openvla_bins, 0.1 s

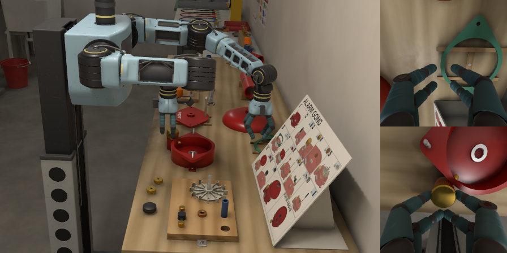R -80 17 1561, -4 91 41, 5 42 -91, 35, tips 19 -26 131, 19 25 131, -19 6 125, -19 -6 125. L 244 26 1583, -4 91 41, 100 4 1, 24, tips 19 20 131, 19 -20 131, -19 -20 131, -19 20 131. Base. Camera 733, 4 -91 -41

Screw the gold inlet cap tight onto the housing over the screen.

129 126 131 126 168 146 45 128 131 127 128 126 126 128 127 128 128 129 128 128 128 128 128 128 128 54 128 128 128 128 128 128 128 128 128 128 128 128 128 128 128
